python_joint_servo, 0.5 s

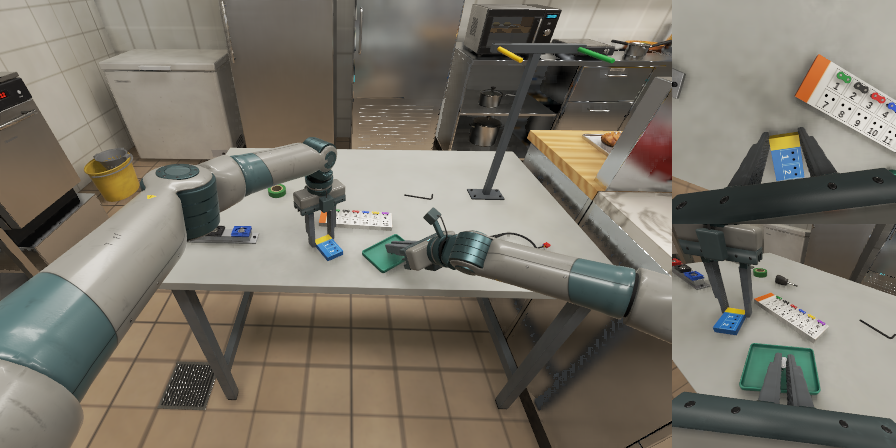R joints 71 32 -93 92 -141 30 -137, 769 -28 33, 60 54 -59, 66 -75 0, 9. L joints 82 15 -94 46 89 -80 73, 791 172 15, 0 0 -100, 66 -75 0, 50. Torso joints 674. Camera 138 15 611, 76 14 -63, 17 -98 0
right.servo_j([1.241, 0.564, -1.617, 1.607, -2.457, 0.529, -2.398])
right.gripper.move(0.009)
left.servo_j([1.439, 0.258, -1.647, 0.801, 1.556, -1.401, 1.270])
left.gripper.move(0.050)
torso.move(0.674)

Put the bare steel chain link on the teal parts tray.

right.servo_j([1.238, 0.561, -1.613, 1.609, -2.462, 0.535, -2.392])
right.gripper.move(0.024)
left.servo_j([1.439, 0.258, -1.648, 0.801, 1.556, -1.401, 1.271])
left.gripper.move(0.039)
